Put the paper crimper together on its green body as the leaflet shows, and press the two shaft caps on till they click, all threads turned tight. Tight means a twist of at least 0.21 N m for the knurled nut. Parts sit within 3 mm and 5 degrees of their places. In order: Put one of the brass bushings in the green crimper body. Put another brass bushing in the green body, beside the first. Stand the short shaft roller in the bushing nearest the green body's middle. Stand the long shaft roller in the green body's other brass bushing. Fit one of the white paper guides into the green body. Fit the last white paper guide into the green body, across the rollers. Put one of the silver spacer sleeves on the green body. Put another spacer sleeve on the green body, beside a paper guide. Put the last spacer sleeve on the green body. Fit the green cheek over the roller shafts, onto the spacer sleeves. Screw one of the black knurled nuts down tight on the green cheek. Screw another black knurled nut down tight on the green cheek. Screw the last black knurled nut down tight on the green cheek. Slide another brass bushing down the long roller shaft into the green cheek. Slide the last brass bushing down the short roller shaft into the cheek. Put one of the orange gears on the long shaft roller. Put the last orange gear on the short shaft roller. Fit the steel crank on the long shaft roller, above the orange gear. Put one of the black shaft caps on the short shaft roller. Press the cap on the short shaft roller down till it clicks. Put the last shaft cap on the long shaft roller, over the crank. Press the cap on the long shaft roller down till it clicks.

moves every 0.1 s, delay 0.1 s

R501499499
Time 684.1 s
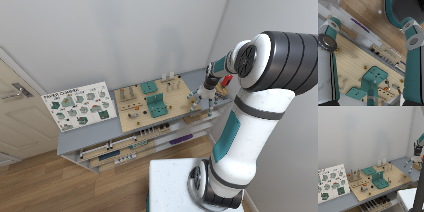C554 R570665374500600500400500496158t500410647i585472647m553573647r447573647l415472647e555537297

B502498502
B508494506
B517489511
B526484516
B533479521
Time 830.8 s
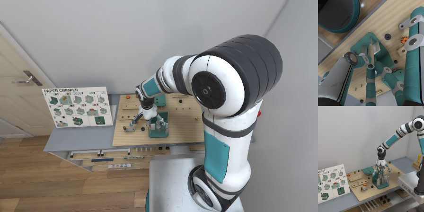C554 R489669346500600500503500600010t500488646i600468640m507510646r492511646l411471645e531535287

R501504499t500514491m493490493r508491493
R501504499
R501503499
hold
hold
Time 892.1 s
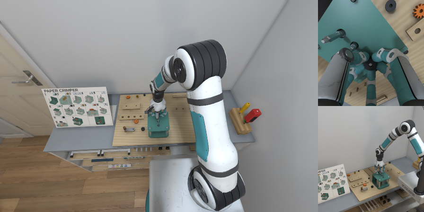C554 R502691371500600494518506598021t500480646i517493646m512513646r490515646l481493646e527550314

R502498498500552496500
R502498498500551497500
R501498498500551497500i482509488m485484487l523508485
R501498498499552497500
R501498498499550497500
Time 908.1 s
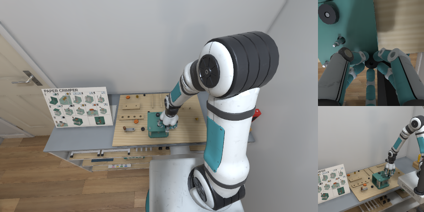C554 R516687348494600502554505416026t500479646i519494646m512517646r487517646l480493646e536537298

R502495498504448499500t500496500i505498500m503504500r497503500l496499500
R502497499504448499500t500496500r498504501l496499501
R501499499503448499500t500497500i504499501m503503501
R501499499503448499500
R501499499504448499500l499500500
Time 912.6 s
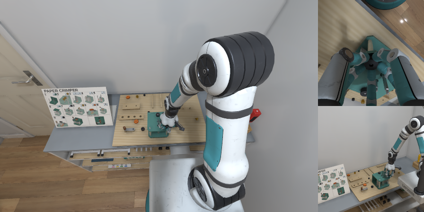C554 R516690348494600502405493532022t500481645i518493646m512515646r490516646l482494645e536538299

R501498500496554502500
R500498499497553502500
R500498499497552502500
R500498500496552502500
R500498500496553502500
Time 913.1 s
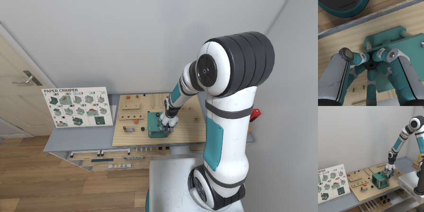C554 R516690348494600502474496597022t500481645i518493646m512515646r490516645l482494645e536538299

R500498500497553502500
R500498500497552502500
R500498500497552502500
R500498500497552502500i479509486m485482486r510481487l520507488
R500498500497551502500
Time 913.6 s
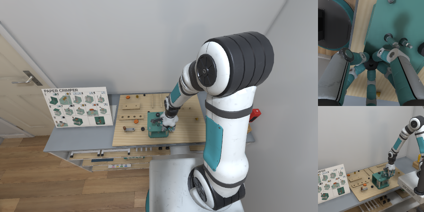C554 R516690348494600502566502575022t500481646i518493646m512515646r490515645l482494645e536538299

R500498500497552502500
R500498500497554502500
R500498500497554502500
R500498500497554502500
R500498500497554502500
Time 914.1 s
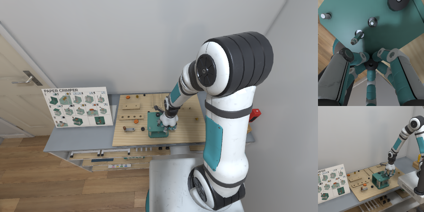C554 R516690348494600502599506486022t500481646i518493646m512515646r490515645l482494646e536538299

R501498500497554502500
R501498500497554502500
R500498500498552502500t500516491m486483487r510482488
R501498500499536501500
hold
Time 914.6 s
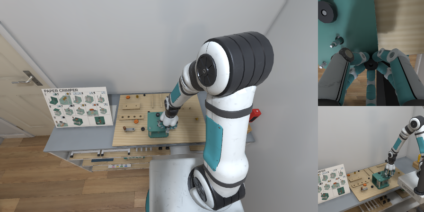C554 R516690348494600502545505411022t500481646i518494646m511515646r489515645l482494646e536538299

R500498500500503501500l522508486
hold
hold
R501498500501498500500t500513493i482507489m489485490r509484491l519507489
R501497500501497500500t500506497i492503496m495493496r504493496l508503496
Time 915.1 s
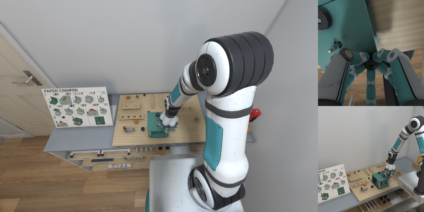C554 R516690348494600502540504408022t500481646i518494646m511515646r489515645l482494646e536538299

R501495500501493500500t500499500i501500500m501500500r501500500l501500500
R501492500501487500500r500500499l499500500
R501489499502471500500m500500499r500500499
R501490499503455500500t500499499i500499499m500500499r500500499l499500499
R501494498504448499500t500497500i502499500m501502500r498502500l497499500
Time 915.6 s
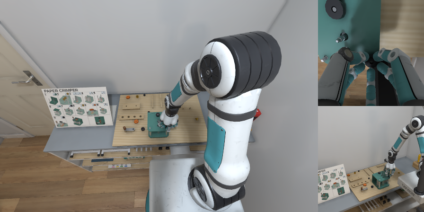C554 R516687348493600502567506426024t500480646i519494646m512516646r488516645l481494646e537537297

R501497499504447499500t500495501i505498501m503504501r497504501l495498500
R501499499503448499500i505499501m503504501r497504501
R501499499503448499500t500497501
R501499499504448499500l498500500
R501499499504448499500m501501500r499501500
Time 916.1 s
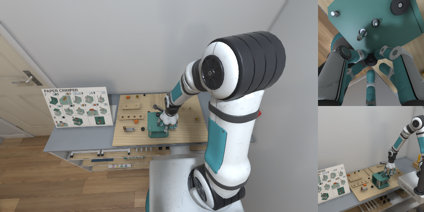C554 R516686348493600502597506524035t500474647i524492646m515521647r485520646l476492646e537536296

R501499499503448499500t500499500i501500500
R501499499503448499500
R502500499504449499500
R502500499504449499500
R501499499503448499500
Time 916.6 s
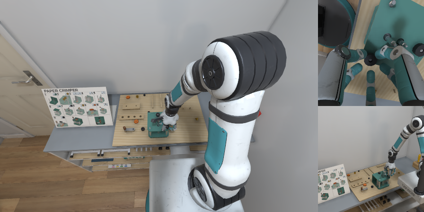C554 R517686348493600503544501590037t500474647i525492646m515521647r484521646l475492646e537536296

R501499499503448499500
R501499500504448499500
R501499499504448499500
R501499499503448499500
R501499499503449499500
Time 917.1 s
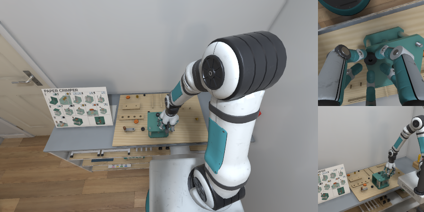C554 R516686348493600502451495587037t500473647i525492646m515521647r484521646l475492646e537536296

R501499499504449499500
R501499499504448499500
R501499499504448499500
R501500499504448499500
R501500499504448499500
